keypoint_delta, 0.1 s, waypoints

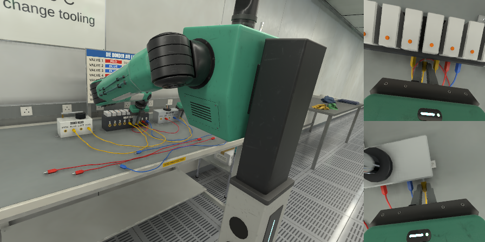R 30 411 1442, -22 94 26, 76 0 65, 13. L -245 411 1209, -23 93 27, 77 1 64, 13. Base. Camera 457, 3 29 96, 99 -11 0

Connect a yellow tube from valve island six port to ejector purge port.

R491500509510500510492500494 L491500509490500492510500509 B500500500
